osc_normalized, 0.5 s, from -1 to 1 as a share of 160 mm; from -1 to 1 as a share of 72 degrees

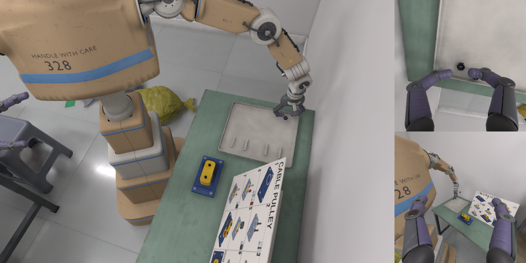R 301 -115 522, -13 99 -7, 99 13 0, 126, tips 0 -74 146, 0 74 147. L 138 699 24, -1 0 -100, -21 -98 0, 27, tips 0 22 130, 0 -21 131. Base. Camera 735 254 993, -54 4 -84, 20 98 -8

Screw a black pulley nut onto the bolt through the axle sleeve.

[0.000, 0.000, 0.000, 0.000, 0.000, 0.000, -1.00, 0.000, 0.000, 0.000, 0.000, 0.000, 0.000, 0.005, -0.014, -0.050, -0.001, -0.002, -0.017, 0.68, 0.000, -0.019, -0.009, 0.000, 0.038, -0.014, 0.000, 0.000, 0.000]
